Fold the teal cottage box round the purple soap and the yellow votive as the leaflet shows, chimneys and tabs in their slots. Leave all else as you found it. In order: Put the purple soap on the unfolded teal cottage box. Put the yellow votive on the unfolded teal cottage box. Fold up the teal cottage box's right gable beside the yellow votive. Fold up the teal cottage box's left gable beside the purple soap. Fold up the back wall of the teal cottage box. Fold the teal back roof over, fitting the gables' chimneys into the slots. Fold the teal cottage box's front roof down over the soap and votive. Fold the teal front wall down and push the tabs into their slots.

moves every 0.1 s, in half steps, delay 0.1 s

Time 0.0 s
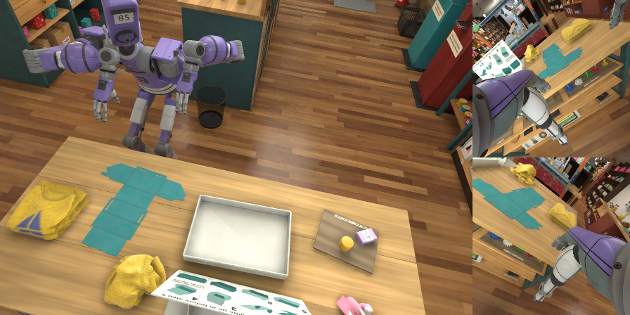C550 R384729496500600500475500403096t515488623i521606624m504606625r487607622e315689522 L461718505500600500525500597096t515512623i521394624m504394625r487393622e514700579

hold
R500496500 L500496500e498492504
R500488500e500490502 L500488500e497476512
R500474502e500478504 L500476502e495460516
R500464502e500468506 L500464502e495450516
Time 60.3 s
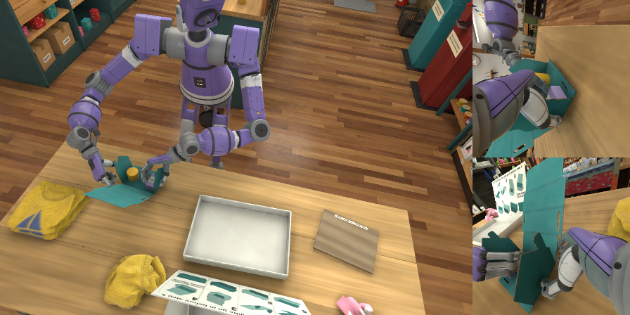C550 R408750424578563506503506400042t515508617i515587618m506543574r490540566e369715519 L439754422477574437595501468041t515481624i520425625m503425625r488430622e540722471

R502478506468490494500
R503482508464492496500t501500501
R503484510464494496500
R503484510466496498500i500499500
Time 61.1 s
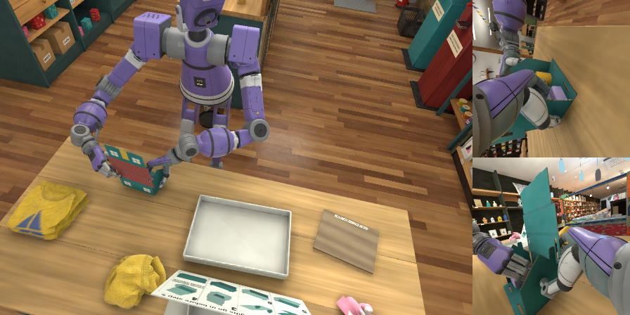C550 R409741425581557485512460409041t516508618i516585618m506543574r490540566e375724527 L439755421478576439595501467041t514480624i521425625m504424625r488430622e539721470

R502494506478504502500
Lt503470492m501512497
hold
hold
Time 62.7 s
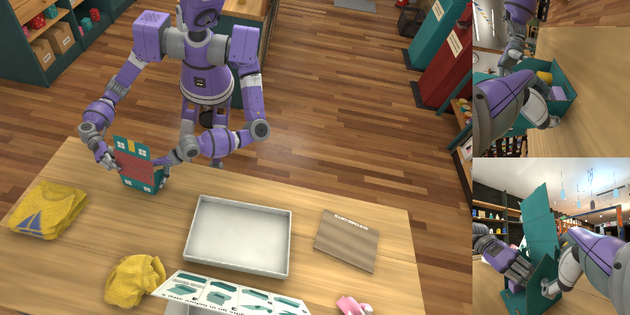C550 R410739429580550466505438421042t515508617i514587618m506543574r490540566e381730536 L439755422476576440594503467041t514480624i521425625m504424625r488430622e540722470

R504502502500504496500
R504502502500506496500i502497500 Lt506471492
R504500502 L502502498500498502500
R504500502500504498500
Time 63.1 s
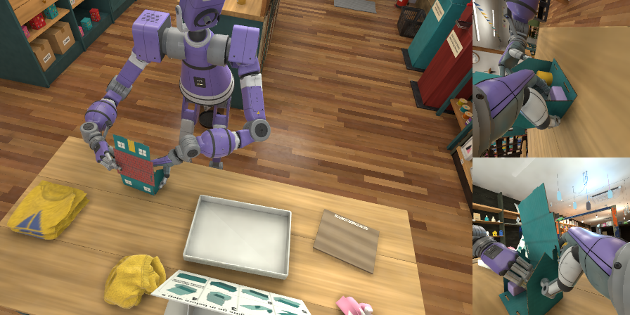C550 R411739429580548463500438421041t515508617i515587618m506543574r490540566e382731537 L439755422476576440594504467041t513480624i521425625m505424625r488430622e540722470

R504500502i501497500
R502500502500496502500
R500500502501486508500i500497500
R500500502499482512500 L500502498502498502500
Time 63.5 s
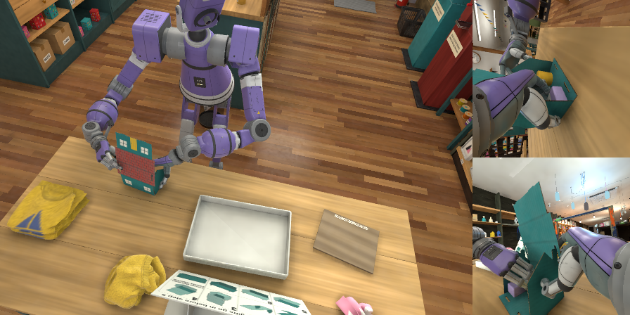C550 R411739430579548463500439421041t515508618i516586618m506543574r490540566e382732538 L439755422476576440594505467041t514480624i521425625m505424625r488430622e540722471

R502498504499484512500 Lt507471492m499512496
R502500506499486510500
R503500508499490508500
R503500510498494504500 L500502498
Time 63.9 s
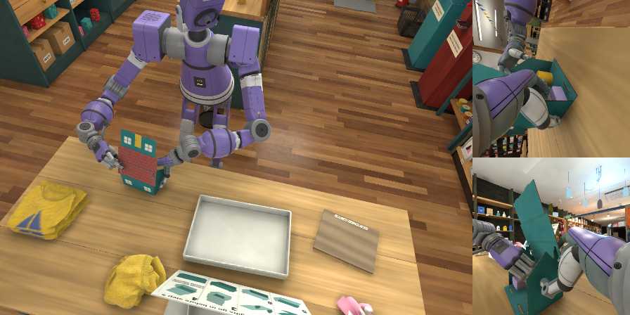C550 R411739431579554471513439422041t515508618i515585618m506543574r490540566e379729534 L439755422475576440594505467041t514481624i521425625m504424625r488430622e540722471

R505500510500496502500 L500502498500500502500t508470492m500512497
R503500508 L502502496502498506500
R502500506 L502502496502498506500
L502502496500498502500
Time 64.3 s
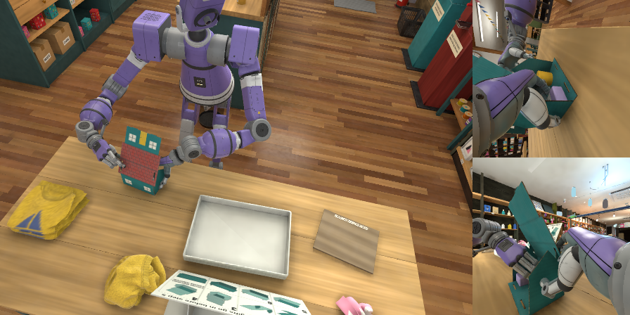C550 R412739432579555473517439423041t515508618i515585618m506543574r490540566e378728535 L439755422474576441594506467041t514480624i521425625m504424625r488430622e541722471

L500504498500498496500
R500502502 L498504498497498492500
R502502504 L498504498497498492500
L500502498500498498500
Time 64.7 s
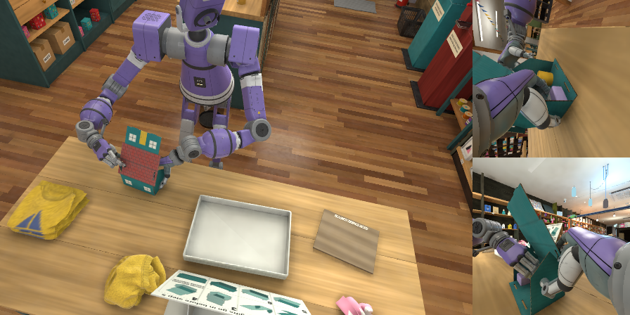C550 R412739433579555474517439423041t515508618i515585618m506543574r490540566e378728535 L439755422475576440594505467041t514480624i521425625m504424625r488430622e540722471

L500502498502498504500
hold
hold
Lt509470491
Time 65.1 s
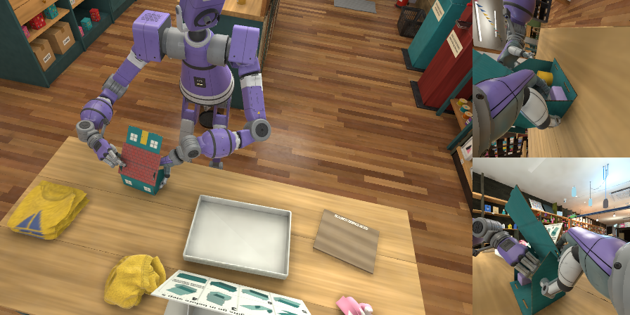C550 R412739433579555474517439423041t515508618i515585618m506543574r490540566e378728535 L439755422475576440594505467041t514480624i521425625m504424625r488430622e540722471

R500500504
R500500506498498502500 L500502498
R503500508
R503500508
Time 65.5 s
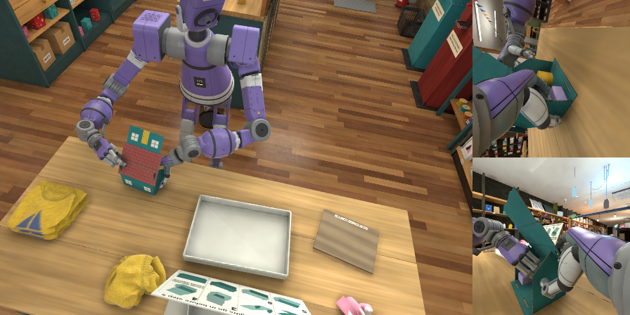C550 R412739434579556474518439423041t515508618i515585618m506543574r490540566e378728536 L439755422475576440594505467041t514480624i521425625m504424625r488430622e540722471

R503502508i502498499
R503504508
R502508506
R502508504i501496500
